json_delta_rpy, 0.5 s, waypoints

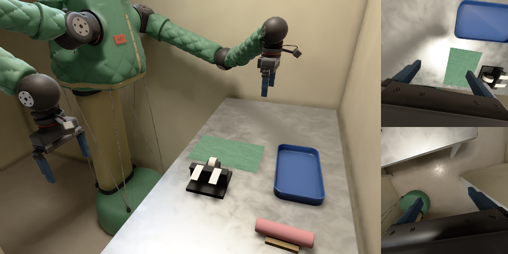R 492 -690 175, 8 2 -100, 5 -100 -2, 110. L 883 -79 242, 0 0 -100, 0 -100 0, 110. Base. Camera 1059 -1034 579, -42 78 -47, 89 46 -4

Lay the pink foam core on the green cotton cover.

{"right": {"position": {"x": 57.9, "y": 8.6, "z": -26.6}, "rotation": {"roll": -1.1, "pitch": -3.5, "yaw": 6.9}}, "left": {"position": {"x": 0.1, "y": 0.1, "z": 0.2}}, "base": {"forward": 0.0, "left": 0.1, "turn_left": 0.0}}
